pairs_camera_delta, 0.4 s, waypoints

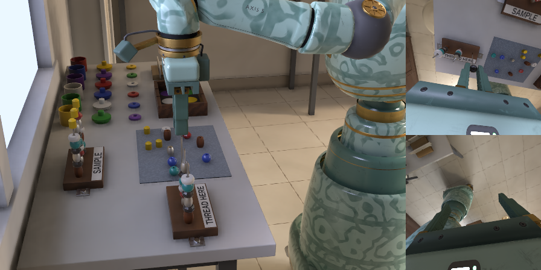R 130 -507 1577, 1 90 44, -2 -44 90, 110. L -36 -18 888, 0 89 45, -14 -44 89, 17. Camera 520, -1 -90 -44

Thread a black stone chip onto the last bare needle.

R: position x=+0 y=+0 z=+0 | L: position x=+0 y=+2 z=-1 rotation rx=-0.2 ry=+0.1 rz=+0.0 grip=-17
